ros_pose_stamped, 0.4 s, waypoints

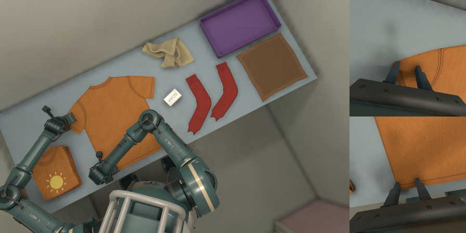R 248 125 815, 0 2 -100, 1 -100 -2, 40. L 571 205 816, 31 0 -95, 0 -100 0, 40. Base. Camera 199 -188 2061, 12 -6 -99, -45 -89 0
right_pose: {position: {x: 0.2478, y: 0.1246, z: 0.8148}, orientation: {x: -1.000, y: -0.004, z: -0.002, w: 0.009}}
right_gripper: {position: 0.0398}
left_pose: {position: {x: 0.5705, y: 0.2045, z: 0.8164}, orientation: {x: -0.988, y: 0.001, z: -0.156, w: 0.002}}
left_gripper: {position: 0.0399}
base: {forward: 0.0000, left: 0.0000, turn_left: 0.000}

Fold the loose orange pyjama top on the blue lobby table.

right_pose: {position: {x: 0.2485, y: 0.1243, z: 0.8116}, orientation: {x: -1.000, y: -0.004, z: -0.002, w: 0.008}}
right_gripper: {position: 0.0369}
left_pose: {position: {x: 0.5702, y: 0.2058, z: 0.8134}, orientation: {x: -0.988, y: 0.002, z: -0.153, w: 0.004}}
left_gripper: {position: 0.0369}
base: {forward: -0.0001, left: 0.0000, turn_left: 0.000}
